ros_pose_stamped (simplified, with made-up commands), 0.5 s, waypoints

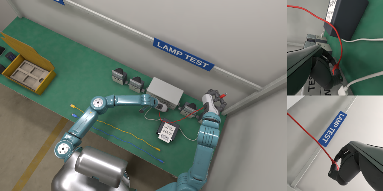R 734 -246 559, 87 -42 -27, 44 90 0, 1, tips 18 35 106, 19 57 108, 6 45 64. L 734 -39 35, 48 6 -88, -14 99 -1, 5, tips 19 -32 106, 19 -60 108, 7 -45 63. Base. Camera 284 -94 1289, 32 15 -93, 57 -82 6
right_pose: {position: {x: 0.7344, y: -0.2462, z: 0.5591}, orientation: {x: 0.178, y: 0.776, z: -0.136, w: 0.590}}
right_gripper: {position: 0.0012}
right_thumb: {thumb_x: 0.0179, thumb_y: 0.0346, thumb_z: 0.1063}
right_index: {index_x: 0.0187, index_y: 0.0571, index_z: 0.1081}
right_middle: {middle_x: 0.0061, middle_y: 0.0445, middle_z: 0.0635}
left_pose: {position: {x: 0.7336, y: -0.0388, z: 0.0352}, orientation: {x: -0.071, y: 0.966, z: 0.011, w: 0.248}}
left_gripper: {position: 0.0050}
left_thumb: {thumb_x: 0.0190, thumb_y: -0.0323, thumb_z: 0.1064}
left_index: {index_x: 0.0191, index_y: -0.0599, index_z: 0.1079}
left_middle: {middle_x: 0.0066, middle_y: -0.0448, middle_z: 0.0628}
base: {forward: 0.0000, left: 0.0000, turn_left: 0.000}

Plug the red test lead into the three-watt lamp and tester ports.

right_pose: {position: {x: 0.7348, y: -0.2459, z: 0.5590}, orientation: {x: 0.178, y: 0.776, z: -0.136, w: 0.590}}
right_gripper: {position: 0.0000}
right_thumb: {thumb_x: 0.0180, thumb_y: 0.0386, thumb_z: 0.1043}
right_index: {index_x: 0.0187, index_y: 0.0530, index_z: 0.1060}
right_middle: {middle_x: 0.0061, middle_y: 0.0445, middle_z: 0.0636}
left_pose: {position: {x: 0.7376, y: -0.0362, z: 0.0356}, orientation: {x: -0.070, y: 0.965, z: 0.015, w: 0.251}}
left_gripper: {position: 0.0000}
left_thumb: {thumb_x: 0.0203, thumb_y: -0.0536, thumb_z: 0.0943}
left_index: {index_x: 0.0225, index_y: -0.0398, index_z: 0.0948}
left_middle: {middle_x: 0.0066, middle_y: -0.0447, middle_z: 0.0625}
base: {forward: -0.0001, left: 0.0001, turn_left: 0.000}
